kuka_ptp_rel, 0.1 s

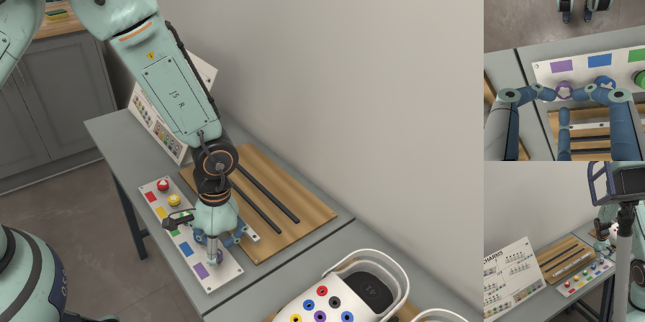R joints 11 31 121 -3 24 -68, 379 -89 40, -5 -3 -100, 50 86 -6, 27, tips 0 -22 132, 18 11 133, -19 11 133. Torso joints 287. Base. Camera 240 -521 640, 33 71 -63, 90 -43 -2

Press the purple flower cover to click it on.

PTP_REL {A1 -0.34, A2 0.34, A3 -0.59, A4 -1.45, A5 1.17, A6 5.15}
GRIP(20.3)
SET_thumb({thumb_x 0.0, thumb_y 1.1, thumb_z 0.0})
SET_index({index_x -2.5, index_y -1.5, index_z 0.0})
SET_middle({middle_x 1.1, middle_y -0.6, middle_z 0.0})
